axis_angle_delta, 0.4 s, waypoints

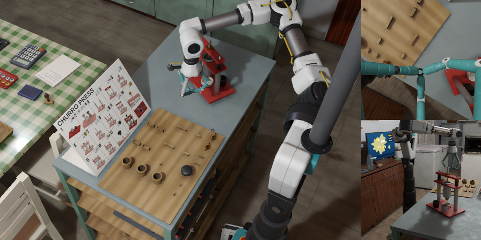R 510 -231 198, 0 1 -100, 9 -100 -1, 9, tips 0 -11 167, 10 5 168, -10 6 168. Base. Camera -22 767 1461, 31 -54 -78, -87 -50 0

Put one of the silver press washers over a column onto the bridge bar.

position: 5.3 -15.2 5.8; rotation: -0.32 0.14 -0.94 1.2; gripper: 0.0; thumb: 0.0 0.4 -0.2; index: -0.6 -0.1 -0.3; middle: 0.6 -0.4 -0.3
base: 0.0 0.0 0.0
